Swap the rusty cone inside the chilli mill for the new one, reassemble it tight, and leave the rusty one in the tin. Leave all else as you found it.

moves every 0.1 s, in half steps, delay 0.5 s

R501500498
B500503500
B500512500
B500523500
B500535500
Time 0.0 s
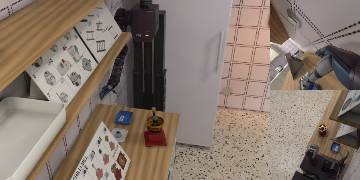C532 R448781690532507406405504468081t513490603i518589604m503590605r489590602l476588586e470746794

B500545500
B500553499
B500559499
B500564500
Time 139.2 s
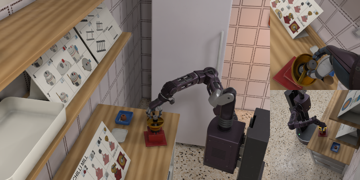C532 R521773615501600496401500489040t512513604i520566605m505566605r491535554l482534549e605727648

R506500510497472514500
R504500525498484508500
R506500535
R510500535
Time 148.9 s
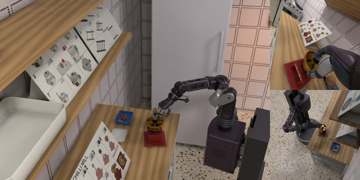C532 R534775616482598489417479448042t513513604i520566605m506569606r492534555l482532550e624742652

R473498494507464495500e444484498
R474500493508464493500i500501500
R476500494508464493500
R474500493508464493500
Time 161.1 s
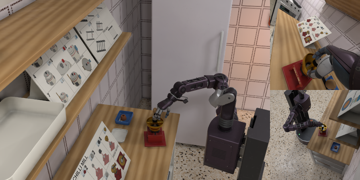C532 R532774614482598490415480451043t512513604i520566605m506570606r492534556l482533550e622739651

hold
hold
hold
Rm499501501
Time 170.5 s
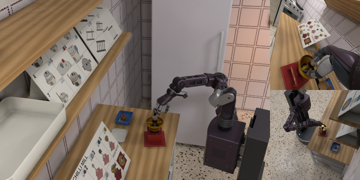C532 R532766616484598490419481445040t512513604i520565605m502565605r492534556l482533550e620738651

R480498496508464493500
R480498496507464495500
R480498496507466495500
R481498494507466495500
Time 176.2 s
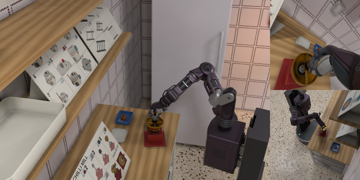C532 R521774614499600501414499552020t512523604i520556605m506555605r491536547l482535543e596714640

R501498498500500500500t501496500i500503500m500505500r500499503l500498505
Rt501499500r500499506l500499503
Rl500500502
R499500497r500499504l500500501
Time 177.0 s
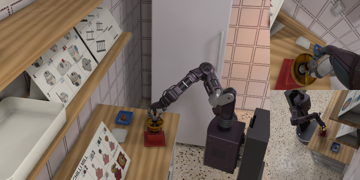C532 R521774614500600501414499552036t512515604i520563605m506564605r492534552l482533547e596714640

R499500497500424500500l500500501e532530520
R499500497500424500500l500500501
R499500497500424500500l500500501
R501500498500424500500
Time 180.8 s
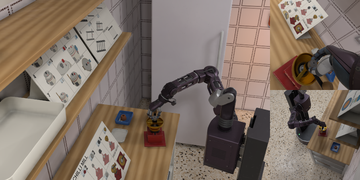C532 R521774614500600501401500488021t512523604i520556605m505557605r492534549l482534544e604724647

R501498498500508500500t502513497i499493499m501494498
Ri499493498r499501499
Rt501515496i498492498m500493498
Rt501509498i499495499m500495499
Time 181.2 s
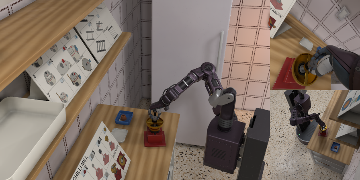C532 R521774614500600501411500546021t513522604i520555605m504556605r492535548l482535543e598715641

Rt500502500i500499500m499499500r501500500
Rt500498500i500502500m500502500
Rt500496500i500504500m500504500
Rt500493499i500509499m500507499r500499501l500500501
Ri499508499r500499504l500499504
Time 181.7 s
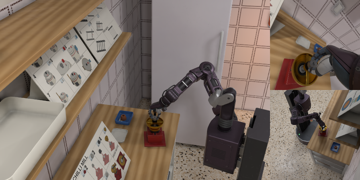C532 R521774614500600501415500552022t513522605i521556606m505557606r491536547l482535542e596713639

R499500497t500496500i499504500m500503500r499499503
Rt500499500r499499505l501499505
Ri500499500
Rr500500503l501499503
R501500498500488500500r500500502l500499502
R501500498500462500500r500500502
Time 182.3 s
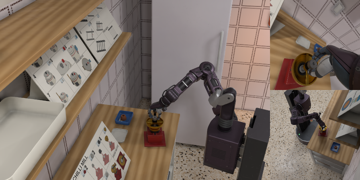C532 R521774614500600501415500552035t513516604i521564605m505563605r492535548l482535543e596713639

R501500498500438500500l500500501
R501498498500426500500e540534527
R499498497499424502500r500500501
R499500497499424502500
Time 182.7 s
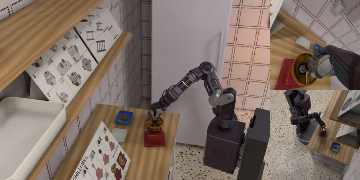C532 R521774614500600501415500552037t513515604i520564605m505564606r491534553l482533548e595713639

R498500499500424500500
R498500499502424501500
R498500499502422501500
R501500498500422500500e481536510
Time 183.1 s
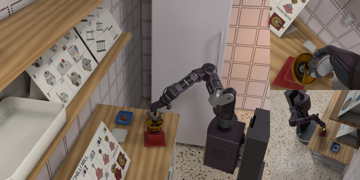C532 R521774614500600500402500519037t513515604i520564605m505564606r491534555l482533550e601718643

R501500498500422500500
R499500497500422500500
R499500497500422500500e456522496
R499500497500424500500
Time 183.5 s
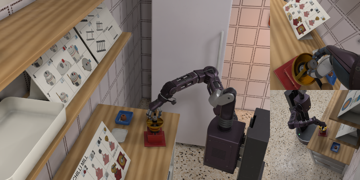C532 R521774614500600500405500468037t513515604i520564605m505564606r492534555l482533550e604725647

R500498496499434502500
R500500496500460500500
hold
hold
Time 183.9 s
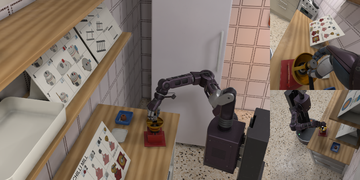C532 R521774614500600500429500429037t513515604i520564605m505564606r492534555l482533550e598732649

hold
Rt500503500i500497500m500496500
Rt500505500i500495500m500494500
hold
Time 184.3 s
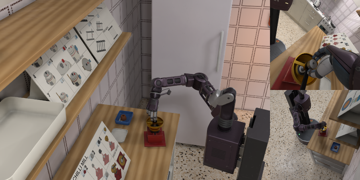C532 R521774614499600499471499404037t513515604i520564605m505564606r492534555l482533550e590735647

Rt500504500i500495500m500494500
Rt500504500i500495500m500494500
Ri500495500m500494500
Rt500499500i500495500m500499499
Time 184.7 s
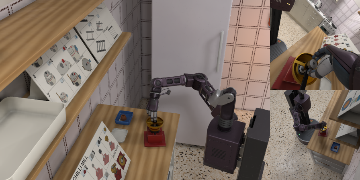C532 R521774614500600499472499404036t513515604i520564605m505563606r492534555l482533550e590735647

Rt500505499i500498499m500496498
Rt501512497i499496498m500494497r500500498l500500498
Rt502519495i499493498m500491497l501500498
R501498498500502500500i499492498m500491496r500500498
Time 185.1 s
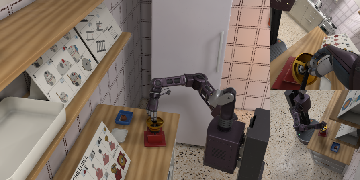C532 R521774614500600500472500404025t513519604i520557605m505556606r492534555l482533550e590735647

R501498498500528500500m500490496r500500498l501500498
R501498498502560501500t501517495r500500498e547484510
R501498498502582501500t501516496i498493498m499491497r500500498l500500498
R501498498500588500500r500500498l500500498
R501498498499590502500t501517495i498492498m499490496r500500498e549464498
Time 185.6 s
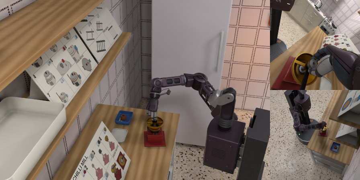C532 R521774614500600500472500404022t513521604i520556605m505555605r492534554l482533549e590735647

R501498498499588502500r500500498l500500498
R499498497500588500500r500500498
R499498497500590500500
R499498497500590500500e493464484
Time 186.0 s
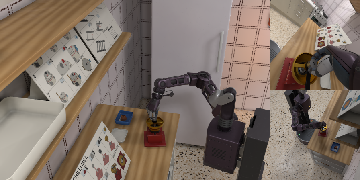C532 R521774614500600501442500418021t513521604i521555605m506555605r492534552l483533547e596732648

R499498497500590500500t502517495r500501499l500501499
R499498497500590500500
R499498497500588500500
R499498497502564501500
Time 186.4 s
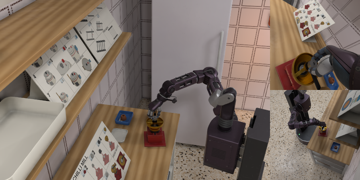C532 R521774614500600500406500466021t512521604i520555605m505555606r492534549l482533545e604725647

Rt503517495r500501499l500501499
R501498498500508500500
Rt503513497i499495498m500492497
Rt502512497
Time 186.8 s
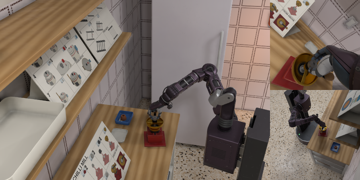C532 R521774614500600500403500526021t512521604i520555605m505555605r492535548l482534544e600717643

Rt501507498i500497499m500495498
Rt500501500i500499500m500499500
Rt500499500i500502500m500502500
Rt500497500i500504500m500504500
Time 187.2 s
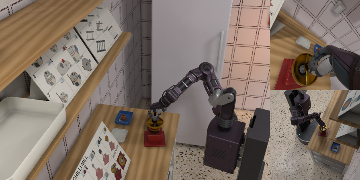C532 R521774614500600501414499552021t512521604i520555605m505555605r492535547l482535543e595714640

Rt500494500i500508500m500509500r500499501l500500501
Rt500494500m500508500r500498503l500499503
Rt500497500m500505500r500499505l500498505
Rr500499504l500499503
Rt500501500
Rr500500502l501500501
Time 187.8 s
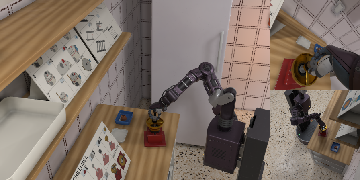C532 R521774614500600500414500552026t512519604i520557605m505557606r492536547l482535542e595714640

R499500497500490500500r500500503l501500503
R499500497500462500500
R501500498500438500500e540526522
R502498501500426500500l500500501
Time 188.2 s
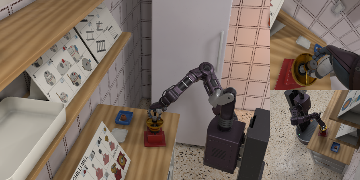C532 R521774614500600501414500552037t512514604i520564605m506564606r492534551l481533547e595714640

R501498498500424500500r500500501
R499498497499424502500
R499500497499424502500
R498500499500422500500
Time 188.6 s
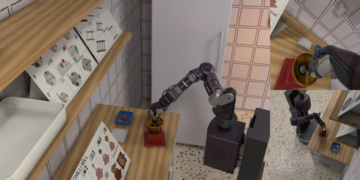C532 R521774614500600501410500543037t512515604i520564605m506564606r492534554l482533549e597715641

R498500499502422501500
R499500497500422500500e482530508
R501500498500422500500
R500498496500424500500
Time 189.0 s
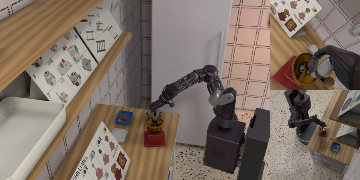C532 R521774614500600500400500493037t512515604i520564605m506564606r492534556l482533550e604722646

R499500497499424502500
R499500497499424502500
R501500498500432500500e451510489
R500498496502460501500
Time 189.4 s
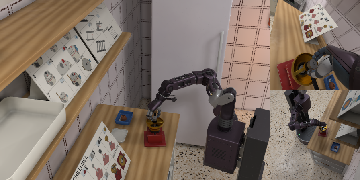C532 R521774614500600500417500444037t512515604i520564605m506564606r492534556l482533550e602729648

hold
hold
R501500498
hold
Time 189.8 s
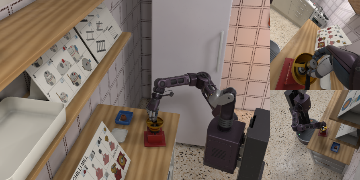C532 R521774614499600499450499413037t512515604i520564605m506564606r492534556l482533550e593735648

hold
Rt500505500i500495500m500494499
hold
Rt500505500i500495500m500494500
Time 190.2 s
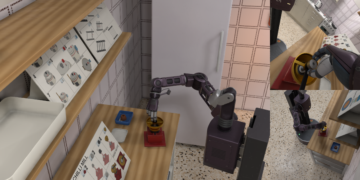C532 R521774614499600499472499404037t512515604i520564605m506564606r492534556l482533550e590734647

Rt500504500i500495500m500495500
Rt500504500i500495500m500495500
Rt500502500i500495500m500495500
Ri500499500m500499500
Rt501509498i499496499m500497499r500500499l500500499
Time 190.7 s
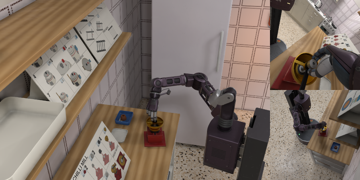C532 R521774614499600500472499404030t512518604i520560605m506560605r492534556l482533550e590734647

Rt502516496i499493498m499494497r500500497l500500498
Rt502519494i498491497m499492496
R501498498500512500500l501500498
R501498498501544498500t502518495i498490497m500491497r500500498l501501498
R502498497501572498500m500492497r500500498
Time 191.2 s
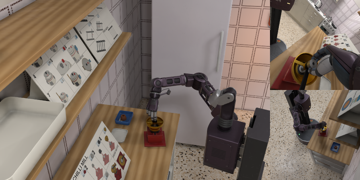C532 R521774614499600500472499404023t512520605i520556606m506555606r492534556l482533550e590734647

R502498497500586500500r500500498l500500498e560476508
R502498497499588502500
R501498498499590502500r500500498l500500498
R502498497500590500500
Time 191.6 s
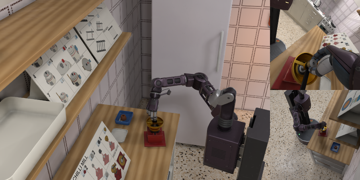C532 R521774614499600500467500406020t512522604i520556605m505554605r492534553l482533548e590734647

R500498496500590500500e517446482
R500498496500590500500i499490497m500492497r499501498l500501499
R500498496500590500500
R499498497500590500500
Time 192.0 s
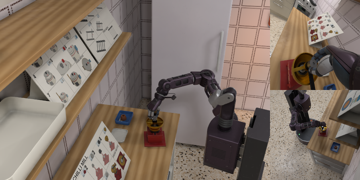C532 R521774614500600500421500439020t511522604i520555605m505554605r492534551l482533545e600730648

R499498497502590501500
R499498497502578501500
R499498497503546499500t505518494r500501499l500500499e470472476
R499498497501518498500
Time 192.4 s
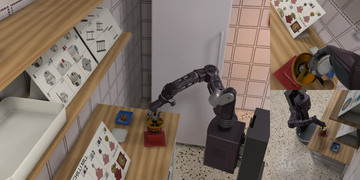C532 R521774614500600500400500496020t511522604i520555605m505554605r492534549l482534544e604721646

hold
hold
Rt503511497i499494498m500495498
Rt500502500i500499500m500499500
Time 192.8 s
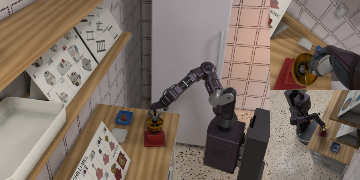C532 R521774614499600500413499548020t510522604i520555605m505554605r491535548l482535544e597713640

Rt500498500i500502500m500502500
Rt500497500i500504500m500504500
Rt500494500i500508500m500508500r500499501l500500501
Rt501494500m500508500r500498503l500499503
Rt501496500r500499505
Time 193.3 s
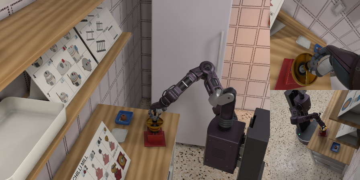C532 R521774614500600500414500551021t511521604i520555605m505554605r491535547l482535543e596712639

Rt502499500m500502500l501499504
Rr500500503l500500503
hold
R499500497500490500500r500500502
R499500497500464500500l500500501
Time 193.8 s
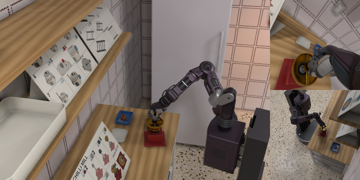C532 R521774614500600500414500551034t511516604i520562605m505562605r492534548l482535544e595711639

R501500498500438500500r500500502
R501498498500426500500r500500502
R501498498499424502500l501500501
R498498499499424502500e525534521
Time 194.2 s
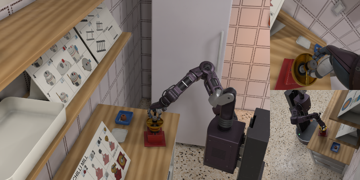C532 R521774614500600500414500551036t513515604i520564605m505564605r492534553l482534548e596711639

R498500499500424500500
R498500499502422501500l500499501
R501500498502424501500
R501500498500424500500
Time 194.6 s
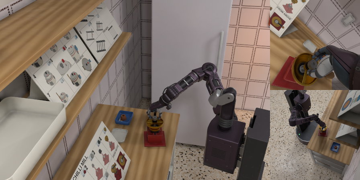C532 R521774614500600500402500519036t513515604i520564605m505564605r492534555l481534549e601717643

R501500498500422500500
R499500497500422500500
R499500497499422502500e455522495
R499500497500424500500
